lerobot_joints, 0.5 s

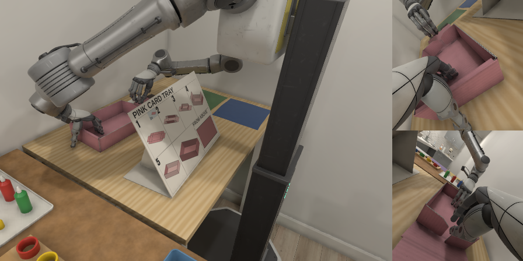R joints 21 18 -25 65 -93 65 90, 543 -30 84, 2 37 -93, 5 93 37, 9, tips 16 38 135, 25 62 135, 7 63 136, -11 63 131. L joints 38 44 -61 74 102 -52 -80, 571 251 17, 0 -2 -100, 5 100 -2, 104, tips 9 10 133, 25 -112 135, 6 -113 135, -11 -113 132. Torso joints 941. Base. Camera -196 785 630, 40 -74 -54, -86 -51 7
{"right_j1.pos": 21.1, "right_j2.pos": 17.9, "right_j3.pos": -24.5, "right_j4.pos": 64.6, "right_j5.pos": -93.1, "right_j6.pos": 64.8, "right_j7.pos": 90.2, "right_grip.pos": 8, "right_thumb_x.pos": 16.4, "right_thumb_y.pos": 37.8, "right_thumb_z.pos": 134.7, "right_index_x.pos": 25.2, "right_index_y.pos": 62.2, "right_index_z.pos": 135.4, "right_middle_x.pos": 6.8, "right_middle_y.pos": 62.9, "right_middle_z.pos": 135.6, "right_ring_x.pos": -11.1, "right_ring_y.pos": 63.3, "right_ring_z.pos": 131.0, "left_j1.pos": 38.0, "left_j2.pos": 44.3, "left_j3.pos": -60.8, "left_j4.pos": 73.7, "left_j5.pos": 102.1, "left_j6.pos": -52.5, "left_j7.pos": -79.5, "left_grip.pos": 100, "left_thumb_x.pos": 8.8, "left_thumb_y.pos": 9.9, "left_thumb_z.pos": 133.1, "left_index_x.pos": 25.1, "left_index_y.pos": -112.2, "left_index_z.pos": 134.8, "left_middle_x.pos": 6.4, "left_middle_y.pos": -112.5, "left_middle_z.pos": 135.1, "left_ring_x.pos": -11.3, "left_ring_y.pos": -112.6, "left_ring_z.pos": 131.7, "t1.pos": 940.6, "forward.pos": 0.0, "left.pos": 0.0, "turn_left.pos": 0.0}

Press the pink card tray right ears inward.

{"right_j1.pos": 21.9, "right_j2.pos": 18.0, "right_j3.pos": -23.5, "right_j4.pos": 57.4, "right_j5.pos": -90.2, "right_j6.pos": 65.7, "right_j7.pos": 83.0, "right_grip.pos": 9, "right_thumb_x.pos": 16.3, "right_thumb_y.pos": 38.0, "right_thumb_z.pos": 134.7, "right_index_x.pos": 25.1, "right_index_y.pos": 62.9, "right_index_z.pos": 135.6, "right_middle_x.pos": 6.8, "right_middle_y.pos": 62.9, "right_middle_z.pos": 135.6, "right_ring_x.pos": -11.1, "right_ring_y.pos": 63.5, "right_ring_z.pos": 131.1, "left_j1.pos": 38.3, "left_j2.pos": 43.9, "left_j3.pos": -61.9, "left_j4.pos": 73.5, "left_j5.pos": 100.8, "left_j6.pos": -52.1, "left_j7.pos": -78.2, "left_grip.pos": 100, "left_thumb_x.pos": 8.3, "left_thumb_y.pos": 10.0, "left_thumb_z.pos": 133.0, "left_index_x.pos": 25.1, "left_index_y.pos": -112.3, "left_index_z.pos": 134.7, "left_middle_x.pos": 5.9, "left_middle_y.pos": -116.0, "left_middle_z.pos": 135.8, "left_ring_x.pos": -11.2, "left_ring_y.pos": -112.8, "left_ring_z.pos": 131.6, "t1.pos": 940.2, "forward.pos": 0.1, "left.pos": 0.1, "turn_left.pos": 0.0}
